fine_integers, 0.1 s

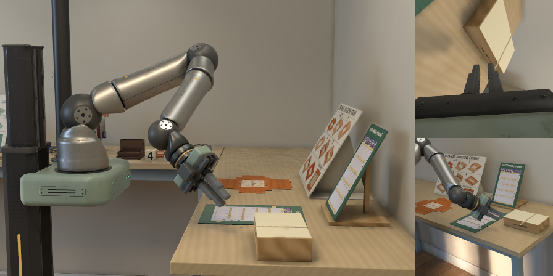R 463 -298 890, 68 -42 -61, 52 -31 80, 13. Camera 545 -1537 1178, -9 99 -12, 100 9 0
46296,-29780,88993,19862,11181,5500,1300

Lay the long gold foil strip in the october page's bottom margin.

46209,-32313,88868,18901,12659,6492,1300
